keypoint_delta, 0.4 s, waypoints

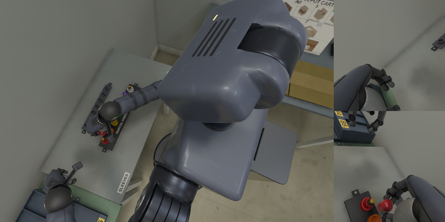R -310 798 180, 0 100 1, -97 0 -23, 19, tips 15 32 124, 24 66 125, 7 64 125, -10 42 56, -22 42 51. L -413 768 -24, 0 100 0, 90 0 -43, 36, tips 15 -21 124, 24 -72 125, 7 -73 126, -10 -41 65, -21 -39 60. Base. Camera 1777, 0 94 34, 100 0 0

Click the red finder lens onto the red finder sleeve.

R486521477485501497514501503t501511497i499494499m500495498r500500500l501499501 L500500501496499501504499497t500500500i500500500m500500500r500500500l500500500
